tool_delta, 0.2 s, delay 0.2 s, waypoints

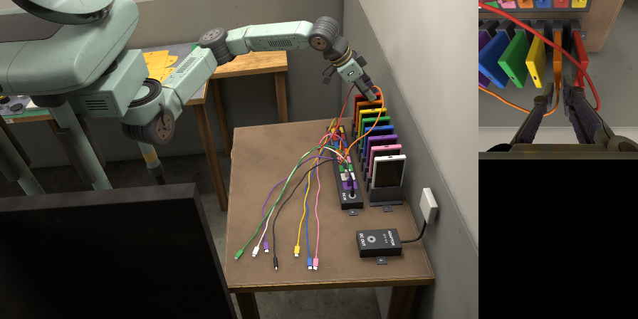R 291 709 1034, 55 83 -2, 5 0 100, 16. Base. Camera 1665, -10 66 75, 99 15 0

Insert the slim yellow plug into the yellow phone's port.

R505500492500499500500 B500500500
